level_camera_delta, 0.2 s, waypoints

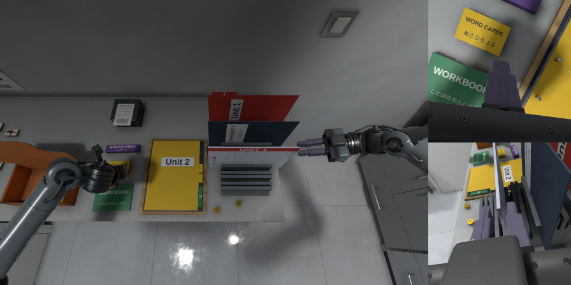R 284 605 250, -96 29 0, 0 0 100, 20. L -353 739 211, -16 92 35, 96 7 26, 0. Base. Head 0 66. Camera 844, 0 91 41, 100 0 0

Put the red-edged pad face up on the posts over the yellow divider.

R487504500500500500500 L500500500500500500501 B500500500
